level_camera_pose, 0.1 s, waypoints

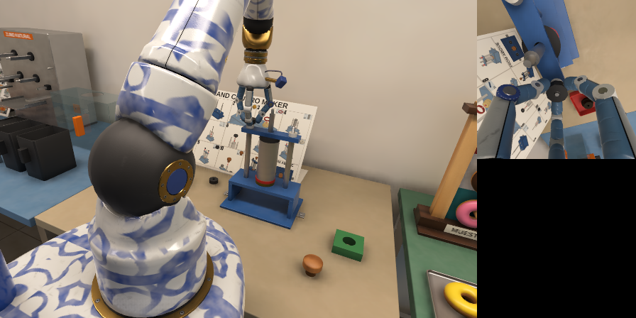R 48 243 762, 0 100 0, -97 0 -24, 27, tips 0 -19 147, 19 9 147, -21 13 147. Base. Camera 511, 2 44 90, 100 -5 0
R512561441500600500403500476027t500500500i500500500m500500500 B500500500

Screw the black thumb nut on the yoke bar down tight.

R512561441500600499413500549011t500509495i483494493m515490492
